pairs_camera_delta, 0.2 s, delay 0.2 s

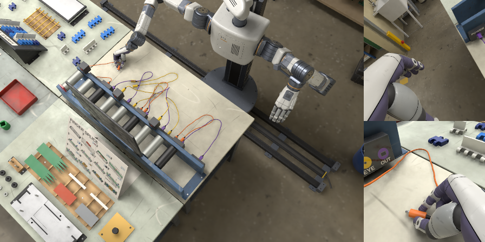R -393 -344 2171, -14 84 52, -96 -24 13, 2, tips 17 34 124, 16 58 126, 6 45 63, -10 42 56, -22 42 51. L 440 -59 1590, 3 38 93, 52 -80 31, 96, tips 15 12 123, 21 -106 124, 4 -106 125, -13 -107 122, -28 -104 102. Base. Camera 1880, -3 -38 -93

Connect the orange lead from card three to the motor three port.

R: position x=+3 y=+17 z=-57 rotation rx=+0.4 ry=+3.2 rz=+6.6 grip=-2 thumb thumb_x=+0 thumb_y=+10 thumb_z=-3 index index_x=+2 index_y=-10 index_z=-4 middle middle_x=+0 middle_y=-1 middle_z=+0 ring ring_x=+0 ring_y=+1 ring_z=-1 little little_x=+1 little_y=-1 little_z=+1 | L: position x=+0 y=+0 z=+0
